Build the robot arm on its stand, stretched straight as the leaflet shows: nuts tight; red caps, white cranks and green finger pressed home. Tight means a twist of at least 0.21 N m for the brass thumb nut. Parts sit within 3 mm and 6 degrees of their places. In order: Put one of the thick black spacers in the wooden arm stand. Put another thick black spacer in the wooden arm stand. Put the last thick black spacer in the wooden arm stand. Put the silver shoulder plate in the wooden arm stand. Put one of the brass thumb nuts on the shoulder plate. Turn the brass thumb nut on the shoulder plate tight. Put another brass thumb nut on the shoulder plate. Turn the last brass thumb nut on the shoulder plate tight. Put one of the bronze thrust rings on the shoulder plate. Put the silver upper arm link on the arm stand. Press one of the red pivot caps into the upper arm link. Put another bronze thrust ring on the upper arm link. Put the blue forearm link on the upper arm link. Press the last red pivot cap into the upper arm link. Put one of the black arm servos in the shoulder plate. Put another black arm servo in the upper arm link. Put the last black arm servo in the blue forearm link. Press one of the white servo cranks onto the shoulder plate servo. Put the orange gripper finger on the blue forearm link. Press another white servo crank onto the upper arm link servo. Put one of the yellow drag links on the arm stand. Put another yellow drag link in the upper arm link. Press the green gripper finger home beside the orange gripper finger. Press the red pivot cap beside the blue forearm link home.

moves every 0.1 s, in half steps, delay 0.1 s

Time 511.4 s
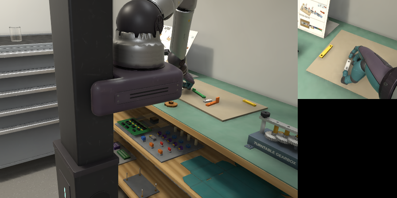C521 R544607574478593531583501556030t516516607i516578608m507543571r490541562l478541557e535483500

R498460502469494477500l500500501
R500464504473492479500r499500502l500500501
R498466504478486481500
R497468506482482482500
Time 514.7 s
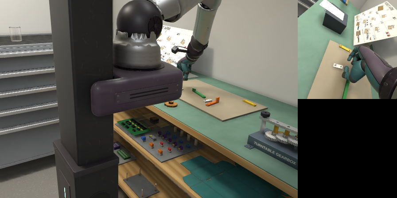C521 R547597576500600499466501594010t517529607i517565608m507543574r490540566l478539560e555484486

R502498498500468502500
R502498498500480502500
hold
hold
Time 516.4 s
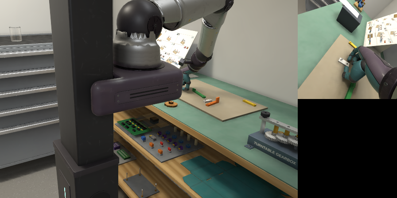C521 R548610576500600500445500584010t517529607i518565608m507543574r490540566l478539560e559500488

hold
Rt500505500i500495500
hold
Ri501495500
Ri501495500
Rt500501500i501495500
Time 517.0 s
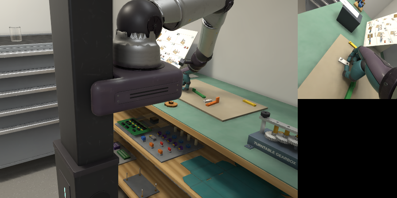C521 R548610576500600500445500584004t517533607i518561608m507543574r490540566l478539560e559500488

Rt500498499i500499499
Rt500501498i500498498m500500498r500500498l501500498
Rt501504497i501496497m500500497r500500497
Rm500500497l501500497
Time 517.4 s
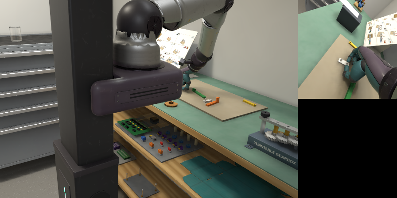C521 R548610576500600500445500584004t517532606i518558608m507543574r490540566l478539559e559500488

Rt501505498i501494498m500500497r500500497
Rt500505498m500500497r500500497l501500498
Rm500500497l501500498
Ri501494497m500500497r500500497l500500498
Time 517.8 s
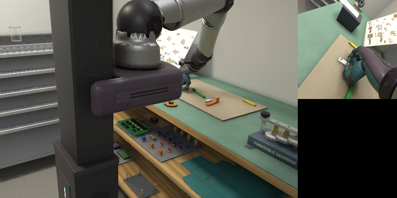C521 R548610576500600500445500584002t518533606i519558608m507543569r490540562l479539556e559500488

hold
R500496498m500500497r500501497l500500498
R500484498
R500468498m500500497r500501498l500501498
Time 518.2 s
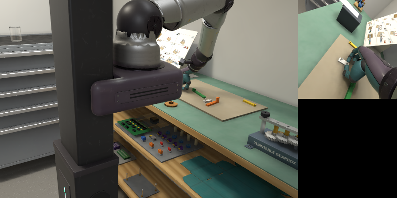C521 R548610576500600500445500584002t518533606i519558608m507543566r490541558l479540554e559500488

R500440496
R498414496
R500390498m500502499r499501499l500501499
R498378498
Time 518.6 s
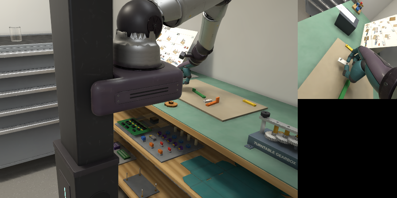C521 R548600576500600500445500584002t518533606i519558608m507544563r490541557l478540552e559494487

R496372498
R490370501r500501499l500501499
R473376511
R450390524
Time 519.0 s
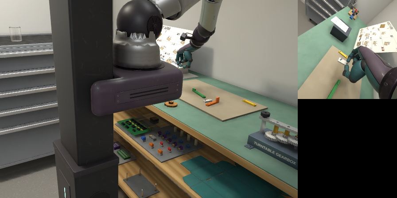C521 R547580576500600500446500584003t518533606i519558608m507545563r490542556l478542551e555480483

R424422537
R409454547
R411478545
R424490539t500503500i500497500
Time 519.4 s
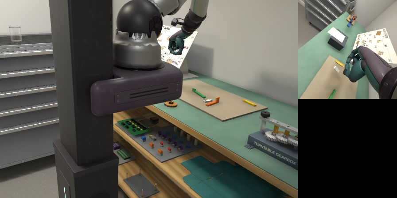C521 R536568583500600500445500584000t518538604i520553606m507545563r490543556l478542551e547471485

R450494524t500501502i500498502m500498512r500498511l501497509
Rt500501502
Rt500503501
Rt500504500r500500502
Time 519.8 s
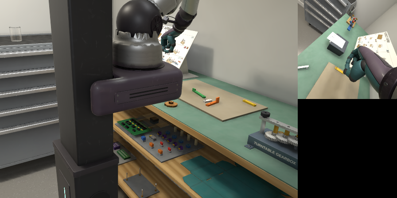C521 R528567587500600500445500584000t518539606i519551608m507543573r490540565l479539559e542471489

Rt500502500
Rt500502499i500497499m500500499r500500499l500500499
R497498494500502500500i500497498m500500498r500500498l500500498
R490504485499510506500t499495502i499504500
R481510472497518512500t498486502i498517500m499500500r500500501l501500500
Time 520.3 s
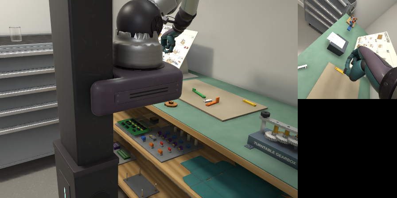C521 R527567587500600500446500584000t518540607i519551608m507543573r490540565l478539558e542471489

R473518461498524516500t497479501i497523500m499500501l501500502
R466520454496528519500t499482500i498521499m500500502
R462524448496528521500t500488500m500500501l500500501
R455528443496528521500t500495499
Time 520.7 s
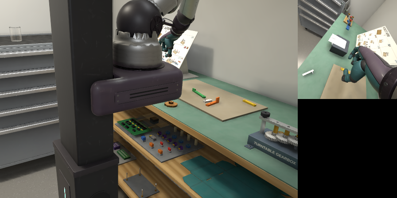C521 R523570581491600498458498591025t515519608i516575608m506543574r490540566l479539560e543469486

R452534435496528521500
R447538430496530521500t500500499
R447546428496530519500
R447556430496530519500
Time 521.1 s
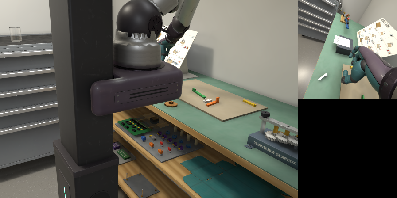C521 R514576571479598499473495596029t516516607i516578607m506543574r490540566l479539560e547468482

R454568437496528519500
R461576446496528521500
R473580459496528521500
R482580470496528521500
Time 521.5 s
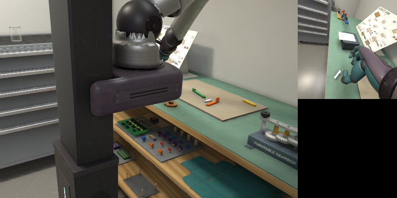C521 R507587562468595501490496599029t516516607i516578607m506543574r490540566l479539560e555474480

R489576479496530521500
R494570485496530521500
R497564488496530521500
R499556490496528519500
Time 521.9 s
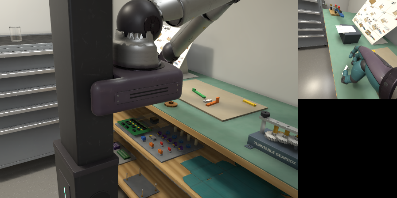C521 R505599559458591505507498600029t516516607i516578607m506543574r490540566l479539560e565491478

R499538492497520512500
R499520494
hold
hold
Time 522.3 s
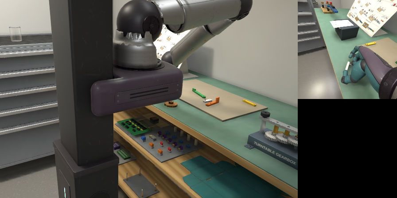C521 R504605558453588508517500598029t516516607i516578607m506543574r490540566l479539560e570503476

hold
R502510498
R502520498
R502528496
R500528496
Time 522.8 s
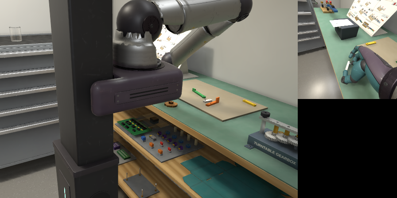C521 R505607558453588508518500598029t516516607i516578607m506543574r490540566l479539560e570505476

R500524496
R500518498
R502510498
hold
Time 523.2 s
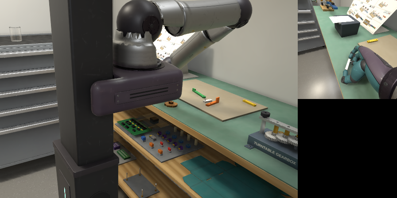C521 R505611558453588508518500598029t516516607i516578607m506543574r490540566l479539560e571510476

hold
hold
Rt501506499i500495500
hold
hold
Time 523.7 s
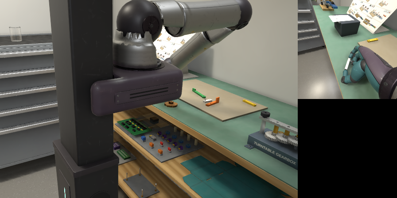C521 R505612558453588508518500598028t516517607i516577607m506543574r490540566l479539560e571510476

Rt500499500i500499500
Rt500501499i500497499m500500499r500500499l500500499
Rt500504499i501495499m500500497r500500497l501500497
Rt500506499i501495499
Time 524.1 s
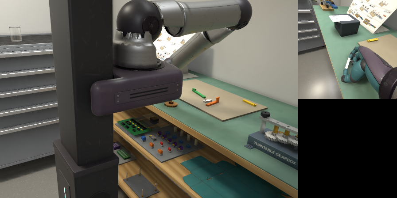C521 R505612558453588508518500598024t516520606i516574607m506543574r490540566l479539559e571510476

Ri501494498m500500497r500500497l501501497
Rt501506499m500500497r500500497l501500497
Rm500500497
Rt501507499i501494499m500500497r500500497l500500498
